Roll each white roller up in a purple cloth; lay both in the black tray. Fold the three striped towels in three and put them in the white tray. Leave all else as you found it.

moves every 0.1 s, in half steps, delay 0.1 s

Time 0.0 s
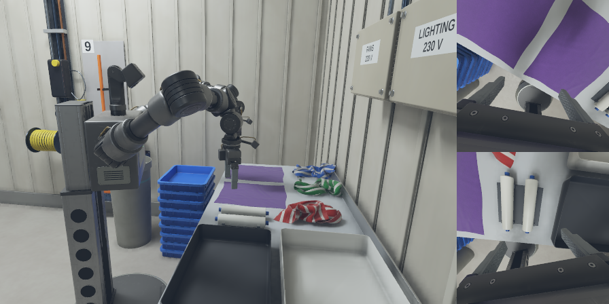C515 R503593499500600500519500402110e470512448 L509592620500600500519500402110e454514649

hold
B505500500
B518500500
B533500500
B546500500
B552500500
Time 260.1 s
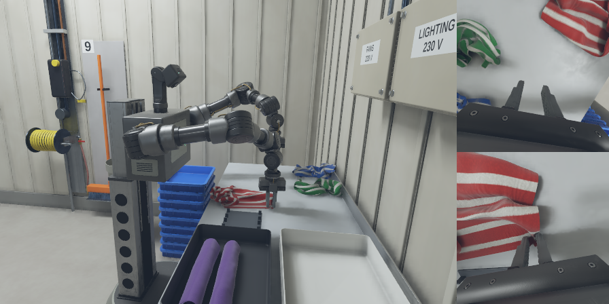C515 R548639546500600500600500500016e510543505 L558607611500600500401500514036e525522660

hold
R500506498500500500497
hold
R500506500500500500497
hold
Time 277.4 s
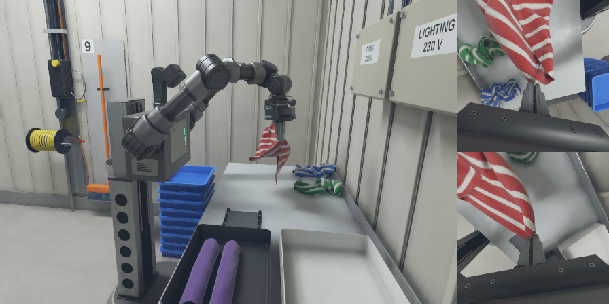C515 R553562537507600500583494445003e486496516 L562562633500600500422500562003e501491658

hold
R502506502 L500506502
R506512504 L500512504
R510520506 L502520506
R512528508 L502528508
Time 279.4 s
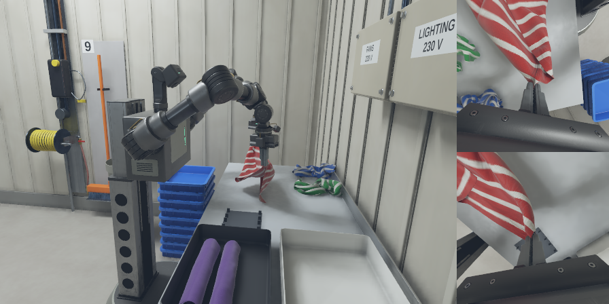C515 R536592543504600499583496445003e493507498 L539592641500600500422500562003e502505689

R448540508502500504500 L452540510e503538540
R448542508 L454540512
R446542506500500504500 L454540512
R446544504500500504500 L454542510
R448542504 L458542509
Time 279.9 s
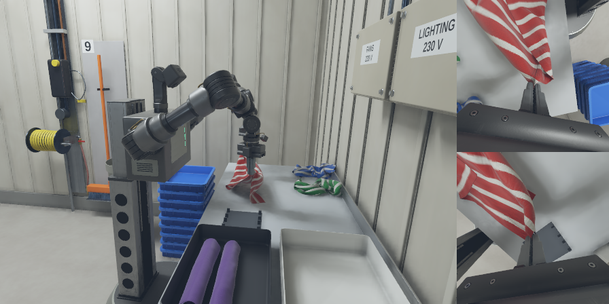C515 R522603545502600500583498445003e495512493 L527603644500600500422500562003e502513697

R454544502502500504500 L462544509
R462542501 L468544507
R468544501 L472548507
R470546499e514522502 L476552507e520546515
R474548499 L478556507
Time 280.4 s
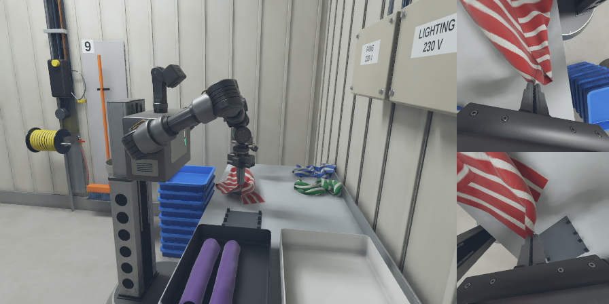C515 R513614545500600500583500445003e498518491 L519615646500600500422500562003e505521700

R476548499 L480560507
R478548497 L482562505
R480548495 L482560505
R484544497 L484554505
R486536500 L488546504e514548510
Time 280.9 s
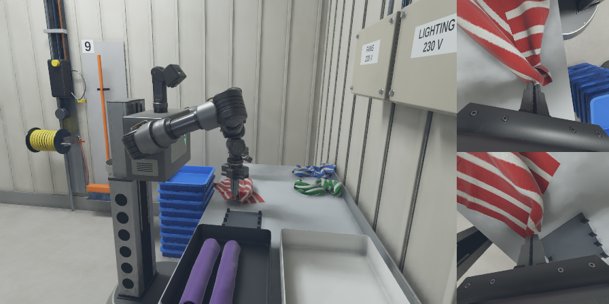C515 R507627545500600500583500445003e502527491 L514630647500600500422500562003e510533701

R490524500 L492534504e510544508
R492516498 L494524502
R496508498 L496510500
hold
hold
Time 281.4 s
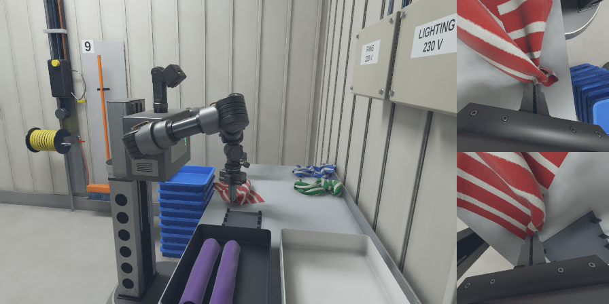C515 R506631544500600501583500445003e503530491 L513635648500600500422500562003e512539702

R498500500 L500500500
hold
R500500500 L500500500
hold
L500500500500500500535
L500498500
hold
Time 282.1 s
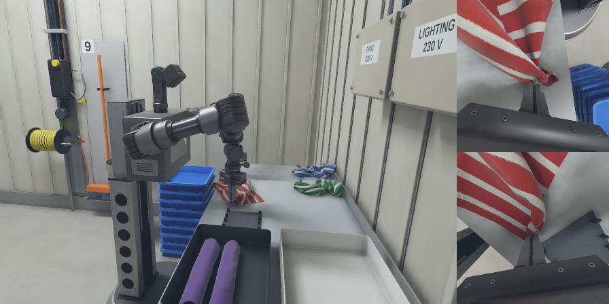C515 R506631544500600501583500445003e503530491 L513635648500600500422500562011e512539702

hold
hold
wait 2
L500496500
L500486500
L502472500
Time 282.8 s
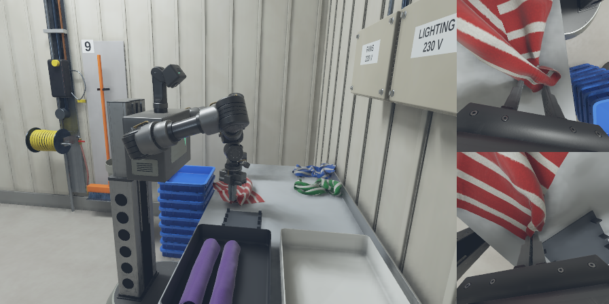C515 R506631544500600500583500445003e503530491 L513635648500600500422500562038e511538702

L504456500
L506440498
L506438498
L506450498
L504468500e486474502
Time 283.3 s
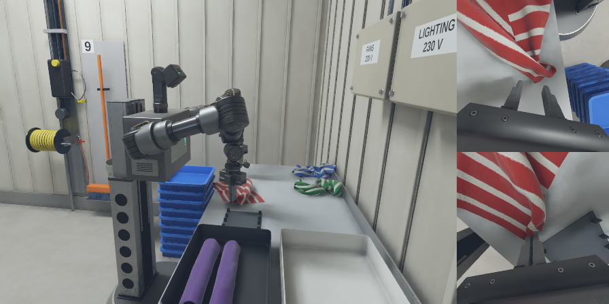C515 R506631544500600501583500445003e503530491 L514622648500600500422500562038e506530704

L502484500
hold
hold
hold
L504496486500504500500
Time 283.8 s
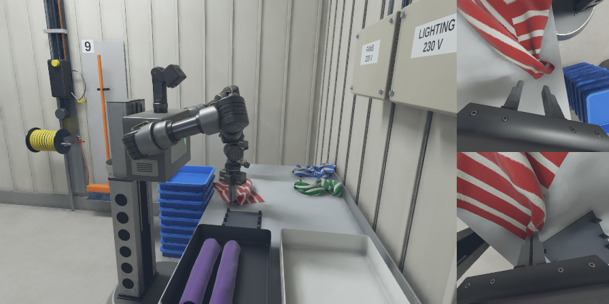C515 R506631544500600500583500445003e503530491 L515619648500600500422500562038e505528704

L511490470500506500500
L520482449500510500500
L526476429500514500500
L531470409500518500500
L534470399500520500500e539464403
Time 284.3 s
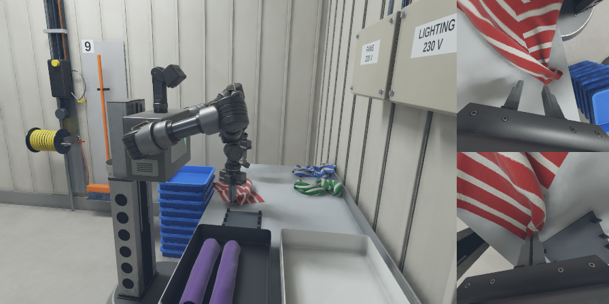C515 R506631544500600500583500445003e503530491 L520614633500600500428500570038e513522690

L536470393500522500500e536466397
L536472391498524500500e530472397
L534480397498522500500
L529486407498520498500
L525498413500520498500
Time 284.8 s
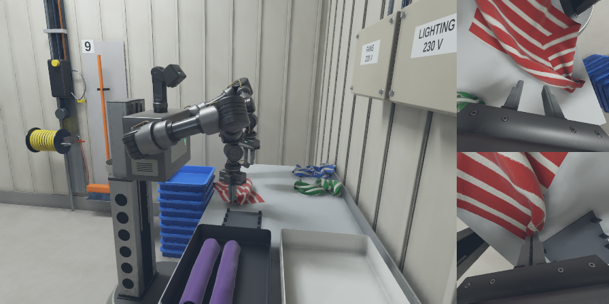C515 R506631544500600500583500445003e503530491 L529608607500600500443500582038e521516664

L521508417500520500500
L521522413500522500500
L521530411498522500500e513518410
L519538411498522500500
L519540413498520498500
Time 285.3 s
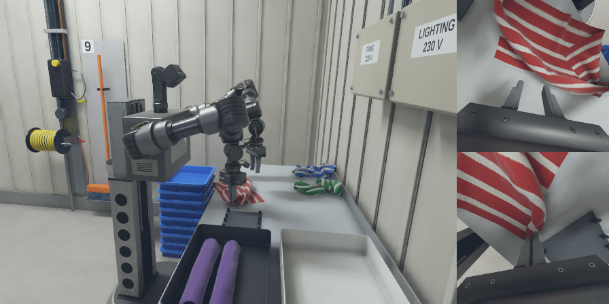C515 R506631544500600500583500445003e503530491 L535614585499600500460499592038e525520641

L517544419500520498500
L517544427500518498500
L514540434500516500500
L512534446498514500500
L507526462498510498500
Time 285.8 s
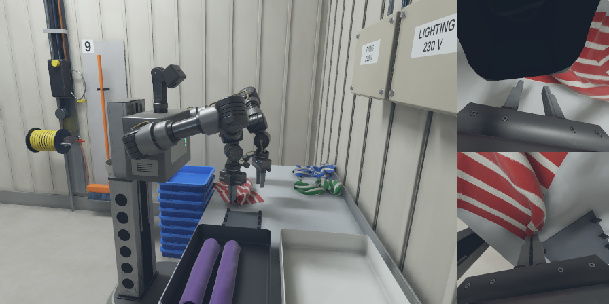C515 R506631544500600501583500445003e503530491 L539624567499600500474499597038e526529622

L505518476498506498500
L502508488
hold
L500500498
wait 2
L500514502
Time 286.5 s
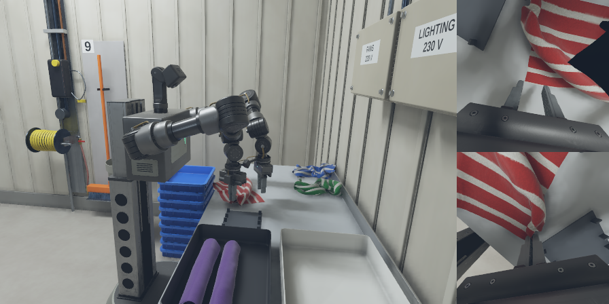C515 R506631544500600501583500445003e503530491 L539627563500600500477500597038e526531618

L500530504
L500542506
L500542506
L500536504e504518494
L500526502
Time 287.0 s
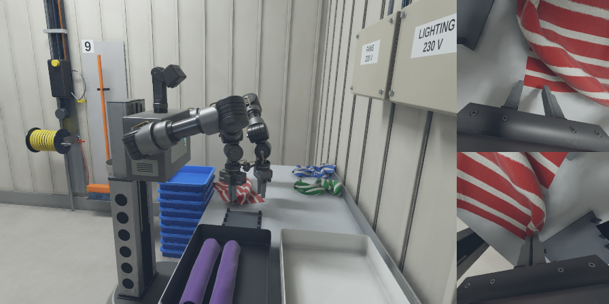C515 R506631544500600501583500445003e503530491 L539635564500600500477500597038e528537618

L500518500
L500514500
L500510500
L500506500
L500506500
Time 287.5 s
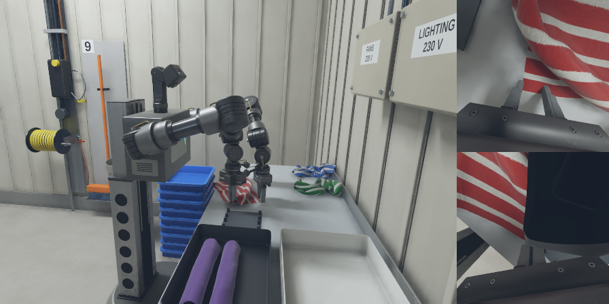C515 R506631544500600500583500445003e503530491 L539639564500600500477500597038e528539617

hold
hold
L500506500500500500497
hold
hold
L500506500500500500497
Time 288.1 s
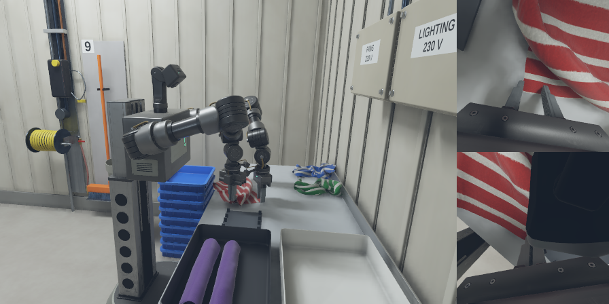C515 R506631544500600500583500445003e503530491 L539639564500600500477500597035e528539617

hold
L500506500500502500497
hold
L500506500500500500497
hold
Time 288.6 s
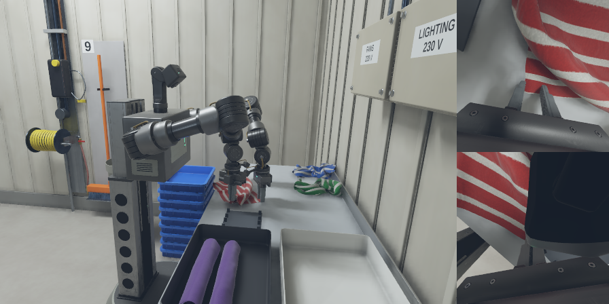C515 R506631544500600500583500445003e503530491 L539639564500600500478500597028e528538617

L500506502500500500497
hold
L500506500500500500497
hold
L500506500500500502497
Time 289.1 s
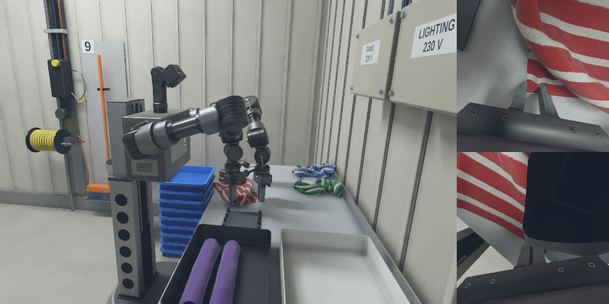C515 R506630544500600500583500445003e503530491 L539639564501600500477500597023e528538617

hold
L500506502500500500497
hold
L500506502500500500497
hold
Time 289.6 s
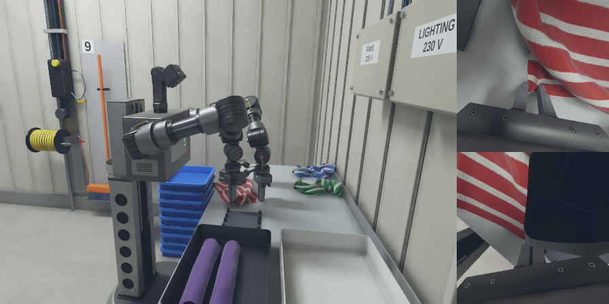C515 R506631544500600501583500445003e503530491 L539639564500600500478500597016e528538617

L500506500500500500497
hold
L500506500500500500497
hold
L500506502500500502497
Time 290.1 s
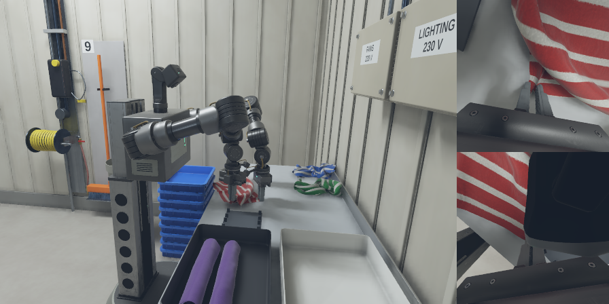C515 R506630544500600500583500445003e503530491 L540639564501600500478500597012e528539617

L500506500
L500506500500500500497
hold
hold
hold
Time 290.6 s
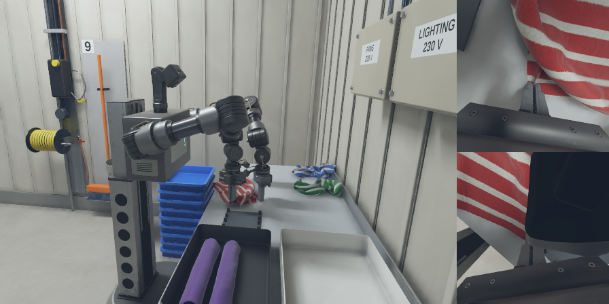C515 R506630544500600500583500445003e503530491 L540639564500600500478500597003e528539617

L500506500500500500497
hold
hold
L500506500500498500507
hold
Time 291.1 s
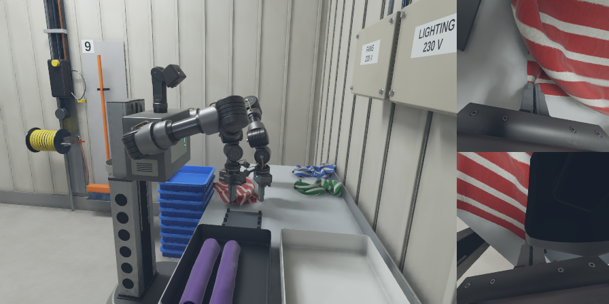C515 R506630544500600500583500445003e503530491 L540639564500600500478500597002e528539617

hold
hold
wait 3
L500506500500500502490
hold
L500506502
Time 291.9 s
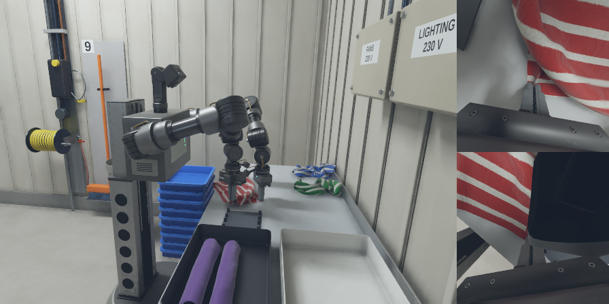C515 R506630544500600500583500445003e503530491 L540639564500600500477500597003e528539617

hold
hold
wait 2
R500492500 L500496504500498500500
R502482500500498500500 L500482506500496500500
R502468502500496500500 L500462510500490500500
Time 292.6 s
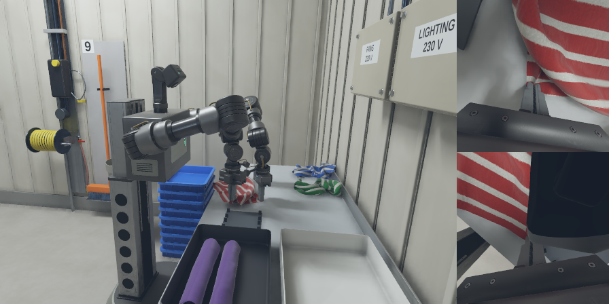C515 R506629544500600501584500445003e503529491 L540637564500600500476500597002e528538618

R502456504500494500500 L500444514500486500500
R502446504500494500500e480454501 L499430516500482500500
R504440502498494500500 L501422520500480500500
R506438502498492500500 L501420520500478500500
R504436502500490500500 L501422524502478500500
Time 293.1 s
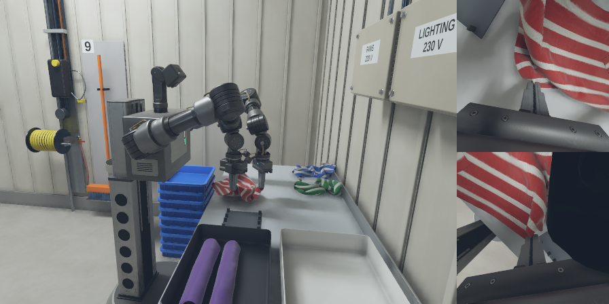C515 R507615545500600500587500450003e498518491 L540620569501600499461501592002e526527625

R504436500500490500500 L499424528502476500500
R506436500500490498500 L497426532500472498500e483450537
R506434500500490496500 L493426538498468496500e480450545
R506430500498488494500 L488422544498464496500e478450553
R508426500498488492500 L486420550498462494500e470440557
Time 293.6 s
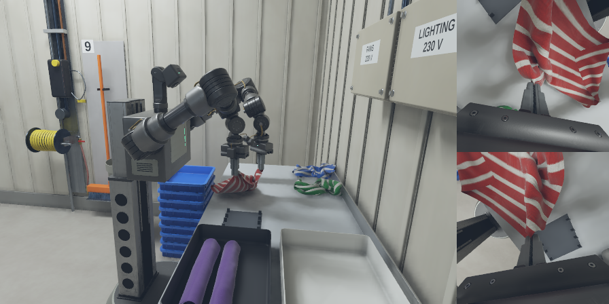C515 R508598545503600500591497459003e490507489 L539601578503600499438503579002e522514636

R508424500498488492500 L486420554498460492500e460432557
R508422500496488492500 L484420553496460492500e456438559
R508424500496488490500 L482420549496464492500e456448557
R508424500496488490500 L482422543496468492500e448442548
R506426500496490490500 L483424537496470492500e443442542
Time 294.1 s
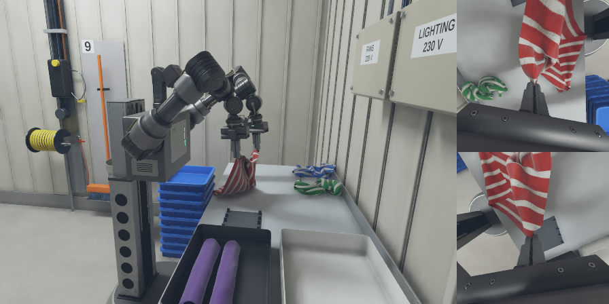C515 R511579545511599499594489469003e479495490 L534580590511599498417511554002e510498651

R504426498496490490500 L483422531496474490500e445450538
R504424498496492490500 L483420527496480490500e449460534
R506420500496492488500 L483416525494480488500e437452532
R506418500496492486500 L481416525494480488500e425446527
R504414500497492484500 L479410523494482486500e425452527
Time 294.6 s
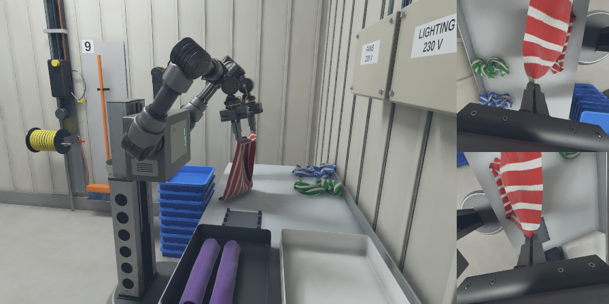C515 R512559545521598497595479477003e467485492 L530559598522598497409521536002e494486660

R502412498497494484500 L479410521492482486500e433462526
R504416500494494486500 L481414519492484486500
R506420500494494486500e445466524 L483416521492484486500
R506426500494494486500e435466528 L483424519494486488500
R504430500496496486500e435468528 L483428517494488488500
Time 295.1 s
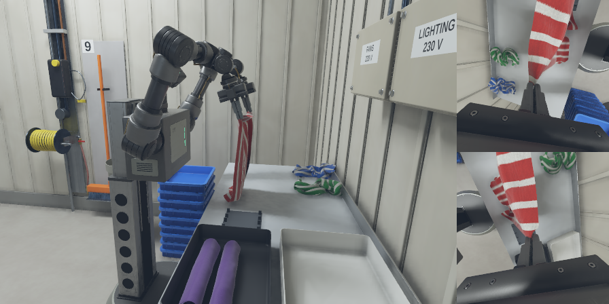C515 R513537545534594495592466483003e452476496 L525537603534594494409535521002e478478666

R500440500496496488500 L486440514494490488500
R500450500496496490500 L490450510494492490500e454484506
R504466498 L494466508496494494500e456486500
R504478500498498496500 L496478504498496496500e466488497
R502490500 L498490502e484494497
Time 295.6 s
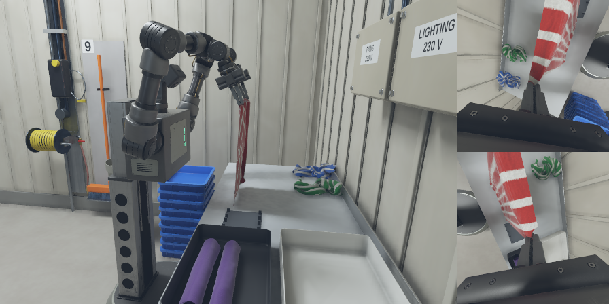C515 R513526545541591494590459487003e444472501 L522526606541591494410542514002e467474667

R500496500500500498500 L500496500
hold
hold
hold
hold
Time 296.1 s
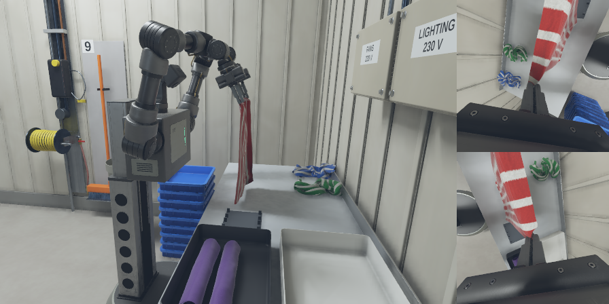C515 R513526545542591494590458487003e444472501 L522526606542591493410542514002e467474667

hold
hold
hold
hold
hold
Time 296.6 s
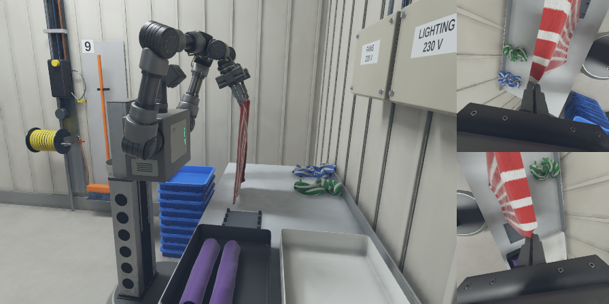C515 R513526545542591494590458487003e444472501 L522526606542591493410542514002e467474667

hold
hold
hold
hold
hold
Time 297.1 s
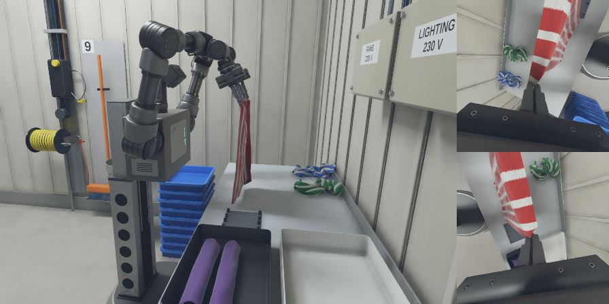C515 R513526545542591494590458487003e444472501 L522526606542591493410542514002e467474667

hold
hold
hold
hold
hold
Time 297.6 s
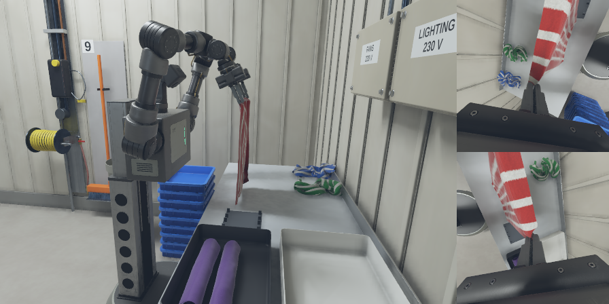C515 R513526545542591494590458487003e444472501 L522526606542591493410542514002e467474667

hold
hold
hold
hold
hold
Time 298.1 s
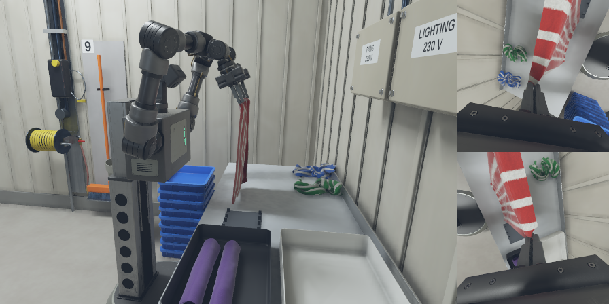C515 R513526545542591494590458487003e444472501 L522526606542591493410542514002e467474667

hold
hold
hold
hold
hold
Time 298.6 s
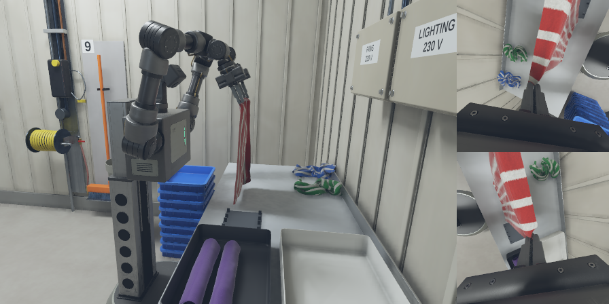C515 R513526545542591494590458487003e444472501 L522526606542591493410542514002e467474667

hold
R506500498 L506498500
R514500496500500498500 L514498498
R528500495 L530500495500500498500
R542500491498500496500 L542500493500500496500
